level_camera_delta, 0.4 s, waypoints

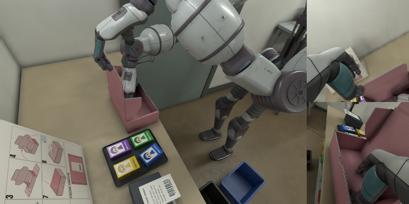R -71 651 579, 0 100 0, -19 0 -98, 56, tips 21 20 153, 30 96 154, 5 96 154. L -95 327 455, -3 100 -2, 88 3 48, 34, tips 21 -31 153, 30 -85 154, 6 -85 154. Base. Camera 1474, 5 75 66, 100 -7 0

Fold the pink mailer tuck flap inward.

R500508501498501500499t500501501i500500500m500500500 L495529501500500500497t500499500i500500500m500501500 B501500500
